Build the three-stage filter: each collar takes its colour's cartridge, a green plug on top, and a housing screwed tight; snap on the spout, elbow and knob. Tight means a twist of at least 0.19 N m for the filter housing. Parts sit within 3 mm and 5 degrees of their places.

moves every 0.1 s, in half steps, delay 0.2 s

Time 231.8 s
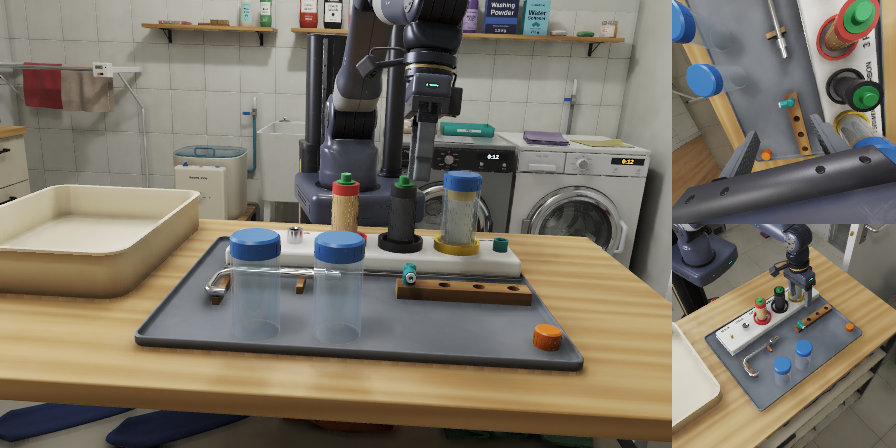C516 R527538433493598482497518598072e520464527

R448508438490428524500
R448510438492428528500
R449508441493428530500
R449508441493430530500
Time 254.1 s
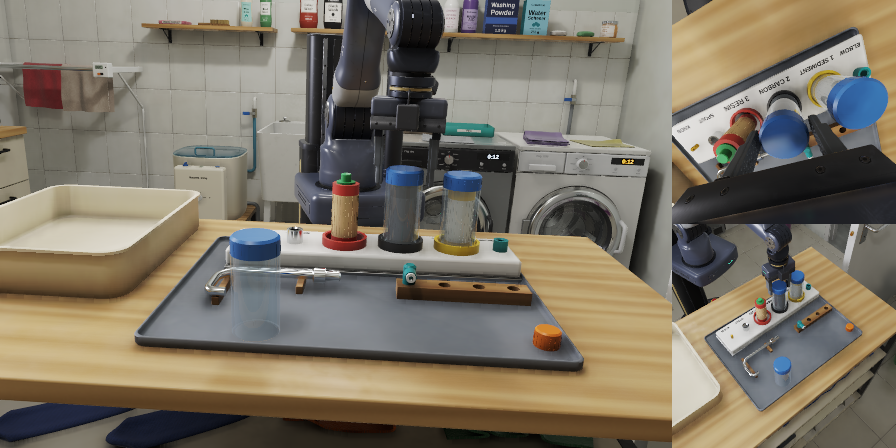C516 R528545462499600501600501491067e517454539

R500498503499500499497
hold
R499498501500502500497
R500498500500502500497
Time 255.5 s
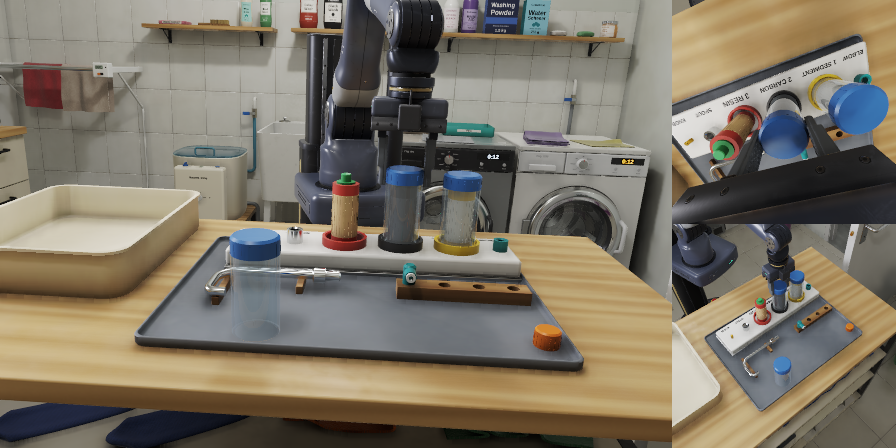C516 R528545463500600501599501486057e517454540

R499498501500612500500
R499498501500612500500
R499498501501612501500
R499498501501612501500
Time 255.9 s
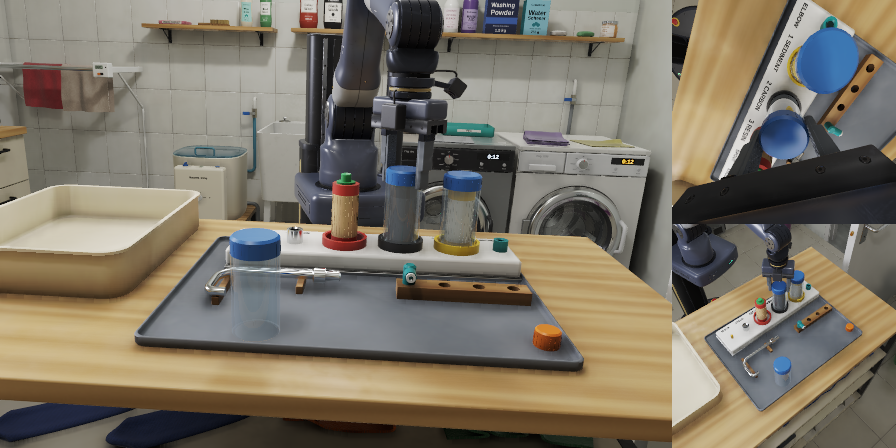C516 R528545462500600500560500420057e517454540

R499498501501612501500
R499498501500612500500
R499498501500612500500
R499498501501610501500
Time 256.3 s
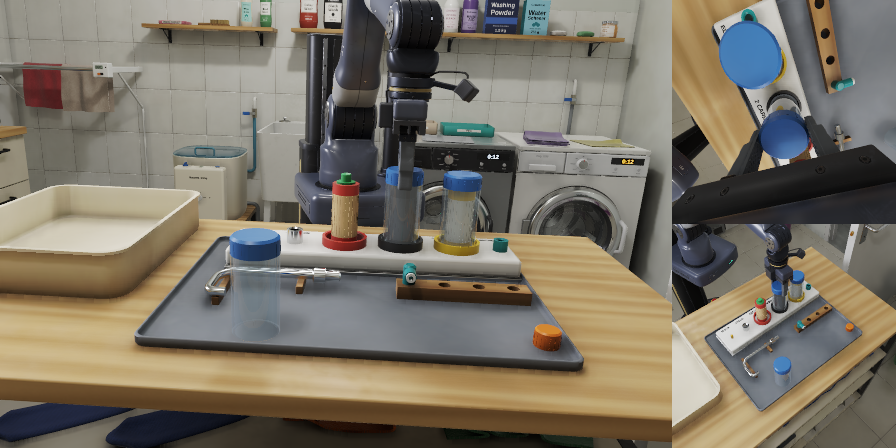C516 R528545463500600500469500405057e517454540

R499498501501612501500
R499498501500612500500
R499498501500612500500
R499498501500612500500
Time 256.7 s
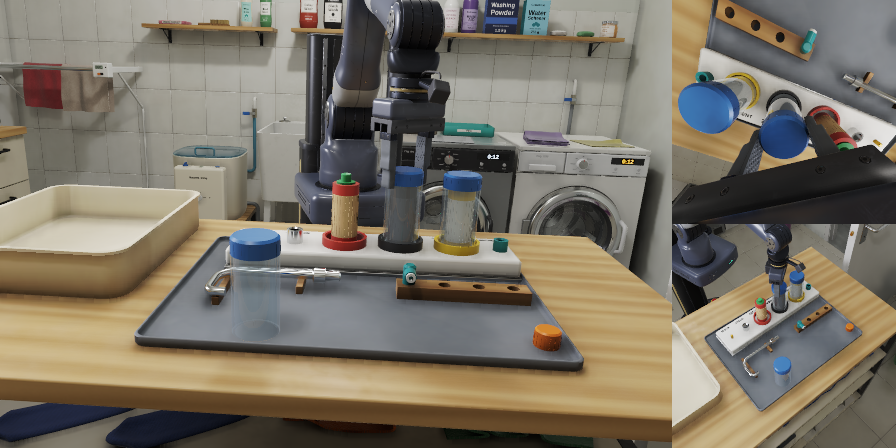C516 R528545463499600501409500458057e517454540

R499498501500614500500
R499498501500612500500
R499498501499610501500
R499498501499612501500
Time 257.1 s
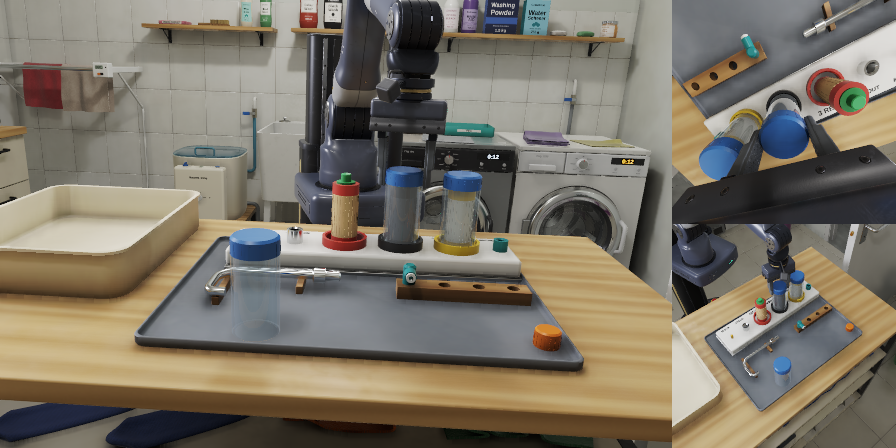C516 R528545463500600501408499540057e517454539

R499498501500612500500
R499498501500612500500
R499498501500610500500
R499498501500612500500
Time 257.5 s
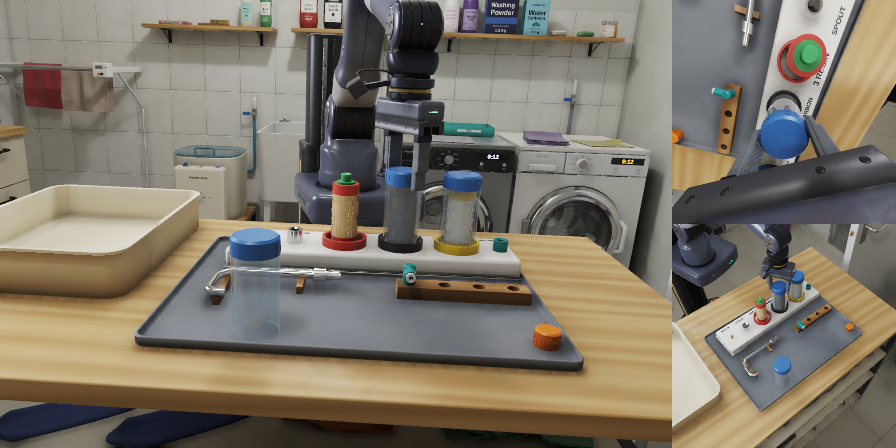C516 R528545462500600500459500591057e517454540

R499498501500612500500
R499498501500610500500
R499498501500610500500
R499498501500612500500
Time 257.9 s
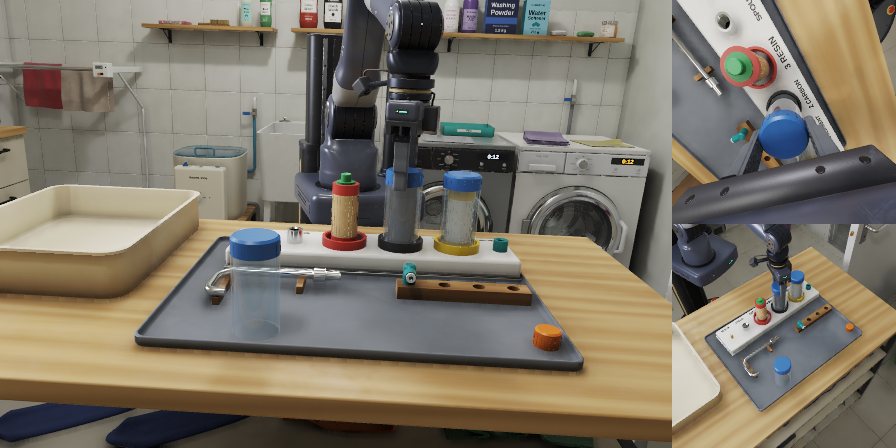C516 R528545462499600500540500592057e517454540

R499498501500604500500
R499498501500566500500
hold
R499498501500504500500
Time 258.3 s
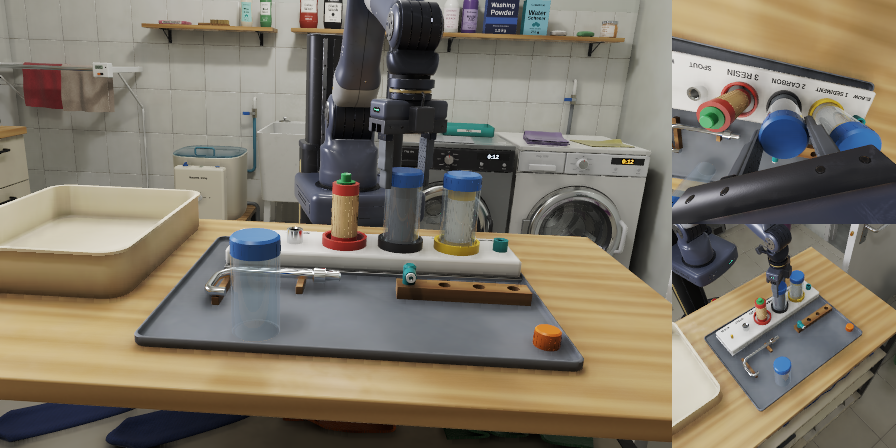C516 R528546462499600500593501536057e517454540

hold
hold
R499498501500500500510
hold
hold
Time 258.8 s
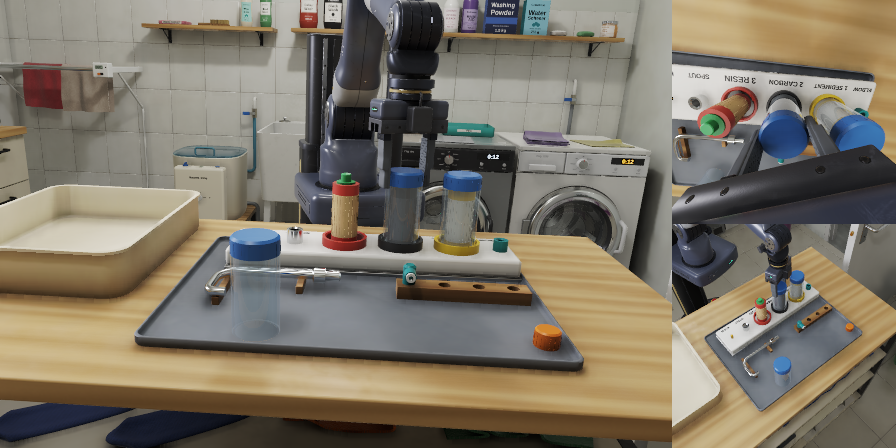C516 R528546462499600500594501534057e517454540

hold
R500500503500492500500
R500500503500456500500
R499498501500418500500
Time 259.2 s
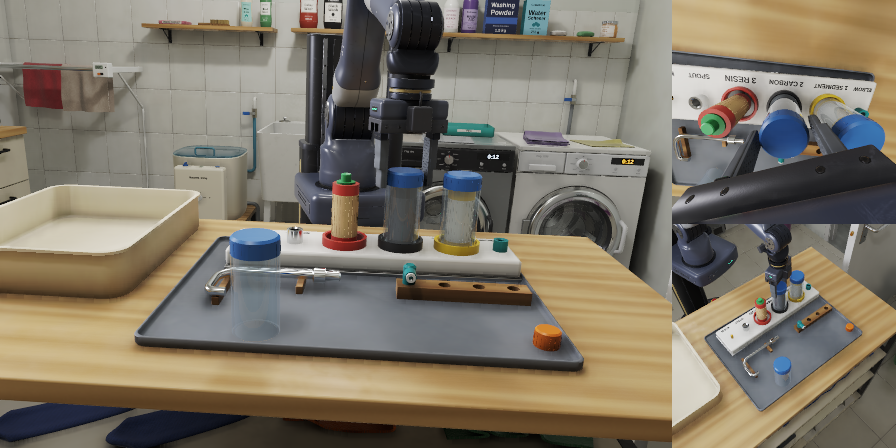C516 R528545462499600500594501534067e517454540

R499498501500400500500
R499498501500398500500
R499498501500396500500
R499498501500396500500
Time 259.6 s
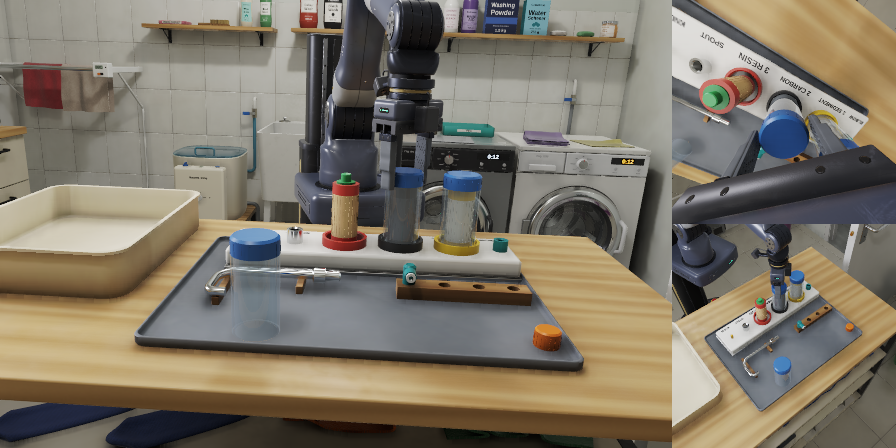C516 R528545462499600500566500575067e517454540

R499500501501396499500
R500500503501398499500
R499498501500398500500
R499498501500398500500
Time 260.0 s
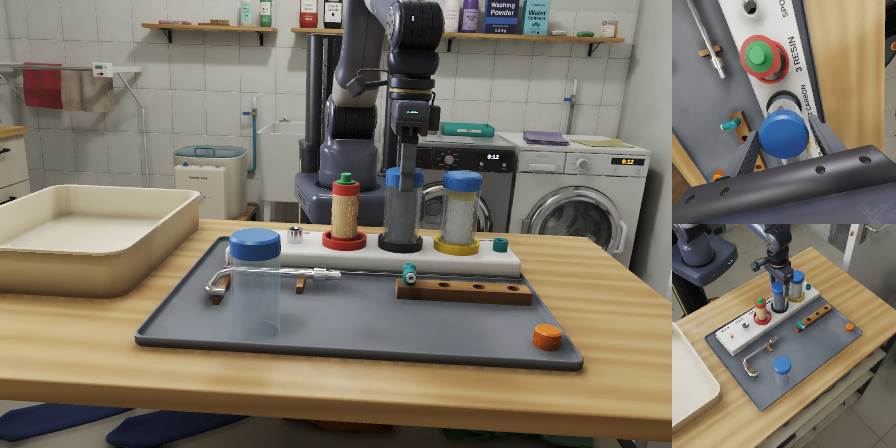C516 R528545462499600501494499600067e517454539

R499498501500396500500
R500500503499396499500
R500498503499398499500
R499498501500398500500
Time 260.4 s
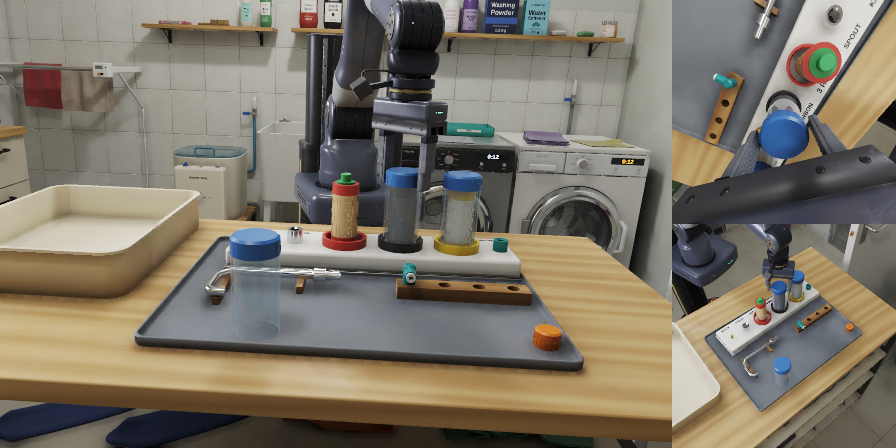C516 R528545462499600501420499560067e517454540

R499498501500398500500
R499500501500396500500
R499498501500396500500
R499498501500396500500
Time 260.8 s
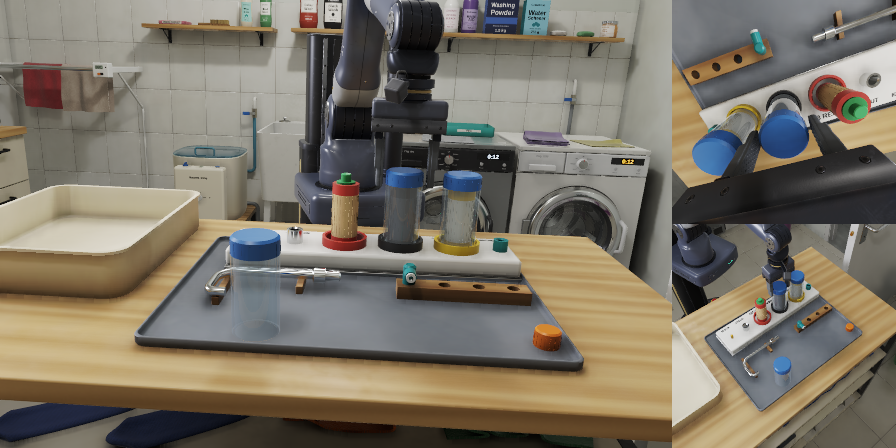C516 R528545463499600500401500488067e517454540

R499498501500396500500
R499500501500398500500
R499500501500398500500
R499498501500396500500
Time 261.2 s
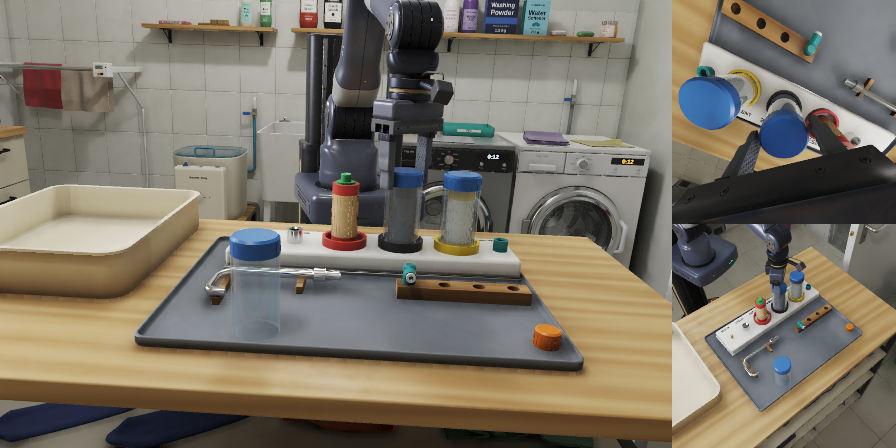C516 R528545463499600500438500422067e517454540

R499498501500396500500
R500498503500398500500
R500500503500396500500
R499500501500404500500
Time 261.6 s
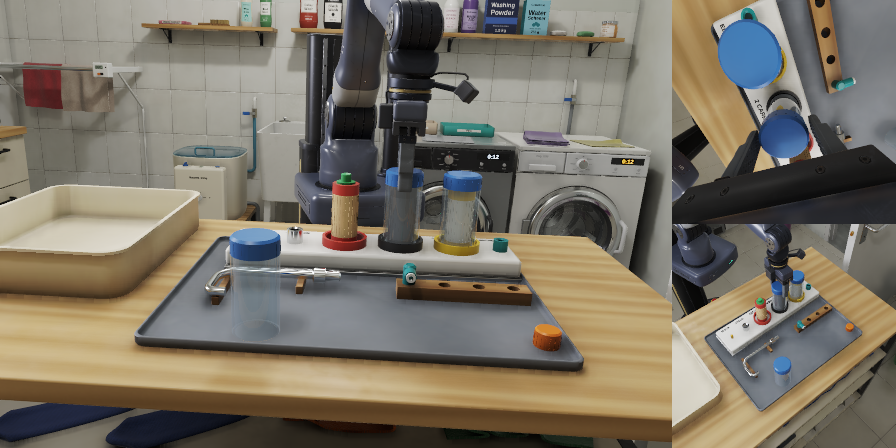C516 R528545463499600501510501401067e517454540

R500498500500440500500
hold
hold
R497500503499500499497
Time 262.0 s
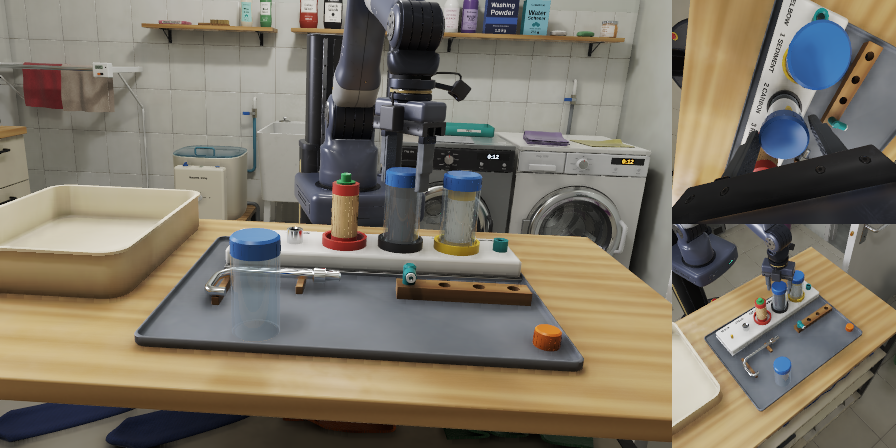C516 R528545462499600501561501421067e517454539

hold
R499498501500500500497
hold
R499498501500500500497
